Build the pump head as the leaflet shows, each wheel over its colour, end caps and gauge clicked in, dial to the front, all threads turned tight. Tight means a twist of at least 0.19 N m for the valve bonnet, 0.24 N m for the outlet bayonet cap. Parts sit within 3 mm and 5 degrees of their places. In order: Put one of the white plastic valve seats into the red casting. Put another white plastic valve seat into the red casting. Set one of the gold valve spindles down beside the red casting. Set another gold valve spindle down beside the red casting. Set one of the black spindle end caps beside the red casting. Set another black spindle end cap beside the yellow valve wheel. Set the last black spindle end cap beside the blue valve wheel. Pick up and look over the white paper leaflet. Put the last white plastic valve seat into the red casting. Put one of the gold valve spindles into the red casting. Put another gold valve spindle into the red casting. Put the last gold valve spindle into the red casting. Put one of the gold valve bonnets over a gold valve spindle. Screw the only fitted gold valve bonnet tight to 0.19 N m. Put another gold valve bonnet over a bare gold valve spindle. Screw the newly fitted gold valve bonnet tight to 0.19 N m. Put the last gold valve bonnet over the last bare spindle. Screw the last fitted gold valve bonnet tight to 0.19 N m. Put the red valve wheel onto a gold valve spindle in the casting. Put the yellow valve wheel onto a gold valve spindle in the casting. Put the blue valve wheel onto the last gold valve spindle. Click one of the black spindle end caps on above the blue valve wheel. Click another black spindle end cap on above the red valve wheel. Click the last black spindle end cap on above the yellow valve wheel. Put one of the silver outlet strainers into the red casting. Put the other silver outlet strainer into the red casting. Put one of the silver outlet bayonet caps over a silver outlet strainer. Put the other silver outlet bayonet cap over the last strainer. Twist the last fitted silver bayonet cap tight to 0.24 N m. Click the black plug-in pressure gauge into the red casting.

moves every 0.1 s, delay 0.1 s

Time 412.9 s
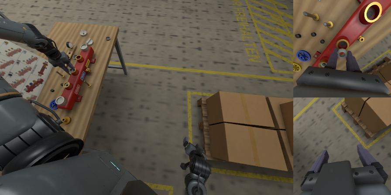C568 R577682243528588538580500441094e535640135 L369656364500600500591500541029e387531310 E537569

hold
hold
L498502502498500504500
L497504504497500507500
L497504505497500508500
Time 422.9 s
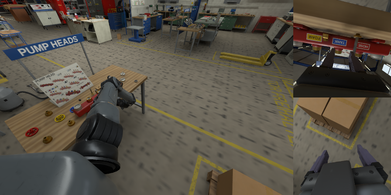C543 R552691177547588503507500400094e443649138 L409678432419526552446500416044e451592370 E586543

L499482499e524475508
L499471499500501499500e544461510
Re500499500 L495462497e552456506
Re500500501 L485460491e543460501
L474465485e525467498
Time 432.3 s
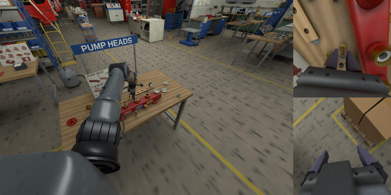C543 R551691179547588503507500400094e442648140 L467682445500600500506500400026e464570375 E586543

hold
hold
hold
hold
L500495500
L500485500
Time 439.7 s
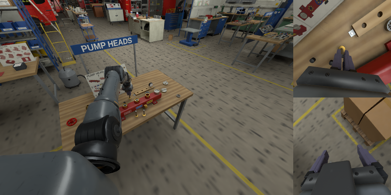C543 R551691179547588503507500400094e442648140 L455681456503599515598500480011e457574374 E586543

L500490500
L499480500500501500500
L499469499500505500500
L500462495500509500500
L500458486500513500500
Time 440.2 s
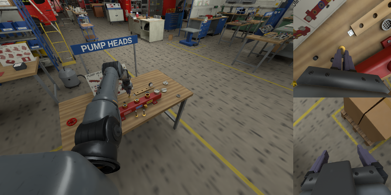C543 R551691179547588503507500400094e442648140 L455671455504599515597500475011e455561373 E586543

L499458476499516500500
L498463466499517500500
L498469459499517500500e492450479
L497476454499517500500
L496482451499517500500
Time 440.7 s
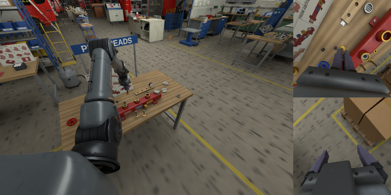C543 R551691179547588503507500400094e442649140 L454651439508599513585501447011e451533363 E586543

L496488449499517500500
L497493449499517500500
L496498448499517500500
L496502447499517499500
L496507448500516499500
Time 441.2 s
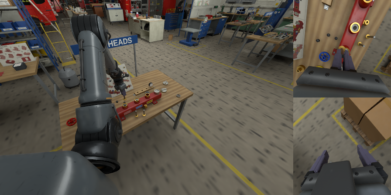C543 R551691179547588503507500400094e442648140 L452647411511599510564500423011e452517352 E586543

L496511449500516500500
L496516451499517500500
L497521454499517500500
L497527457499517500500
L497532461500516500500
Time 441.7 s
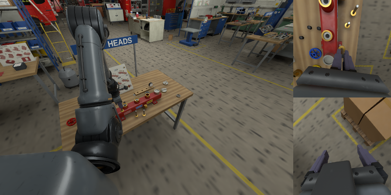C543 R551691179547588503507500400094e442648140 L450655384514599506536500407011e453517352 E586543

L497538468500516500500
L498541476499516500500
L499536487500513500500
L500527495500509500500
L500518498
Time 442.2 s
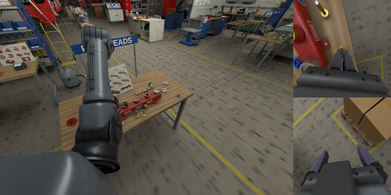C543 R551691179547588503507500400094e442648140 L449675370515599501509500400011e452533364 E586543

L499511500
L500507500
L500506501
L500504501500501500500
L500501500
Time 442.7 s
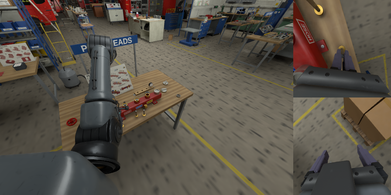C543 R551691179547588503507500400094e442648140 L449681370515599501507500400011e452538366 E586543

hold
hold
L500500500500500500523
hold
hold
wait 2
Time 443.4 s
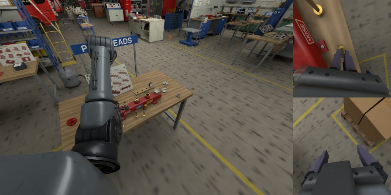C543 R551691179547588503507500400094e442648140 L449681370515599501506500400028e452538366 E586543

hold
L500498500
L500489500
L500479501
L499472508500504500500
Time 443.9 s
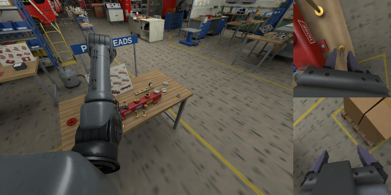C543 R551691179547588503507500400094e442648140 L449676371515599501506500400034e453533364 E586543

L497469517500508500500e502473485
L495472532500511500500
L495479544500513500500
L494486551500514500500
L494491553500515500500
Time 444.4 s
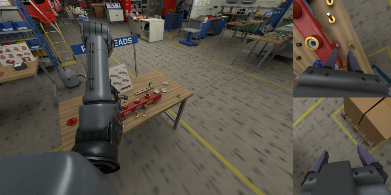C543 R551691179547588503507500400094e442648140 L446664389515599498485500401034e455526360 E586543

L494497553500515500500
L495501552500514500500
L496506552500514500500
L497512552501514500500
L500521548501514500500
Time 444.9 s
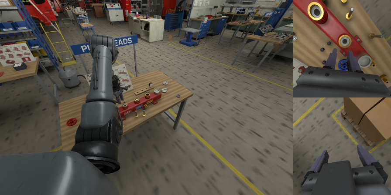C543 R551691179547588503507500400094e442648140 L444665418513599493458499409034e454542368 E586543

L503529542501514500500
L509539527501514500500
L512544512501514500500
L512539499501511500500
L508528493501507500500
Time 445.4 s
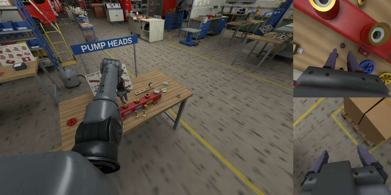C543 R551691179547588503507500400094e442648140 L449685430511599490437499423034e455567374 E586543

L504514495501504500500
hold
L499500500
hold
L500501500
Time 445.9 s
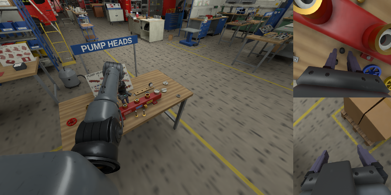C543 R551691179547588503507500400094e442648140 L449688429511599490434500425034e456569374 E586543

L501507500
L500514499
L500517499
L500514499
L500508500
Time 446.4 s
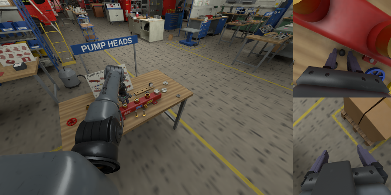C543 R551691179547588503507500400094e442648140 L450695428511599490434500425034e456575374 E586543

hold
L500500500
hold
L500500500500499500466
hold
hold
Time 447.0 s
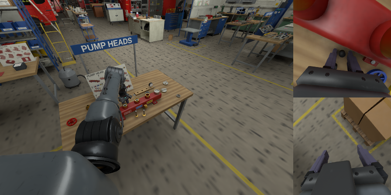C543 R551691179547588503507500400094e442648140 L449695428511599490435500424034e456576374 E586543

hold
hold
hold
L500498500
L500490500
